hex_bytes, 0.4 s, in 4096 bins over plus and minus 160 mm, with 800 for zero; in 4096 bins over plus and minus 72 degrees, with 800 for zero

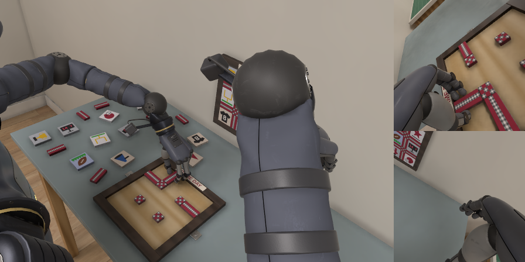R 153 343 335, 0 100 0, 78 0 62, 96, tips 15 -12 123, 21 106 124, 4 106 125, -13 107 122, -28 104 102. L -22 698 660, 0 100 -2, -73 2 69, 25, tips 15 -27 124, 24 -67 125, 6 -67 125, -10 -41 59, -22 -41 54. Camera 721, 4 62 78, 100 -7 0

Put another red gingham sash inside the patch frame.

8008008008008008000008008008008008008008008008008008008008008008007D48396E28008008009017FF8517FF8007A57FE8007AA7FF80280A83980781A82A
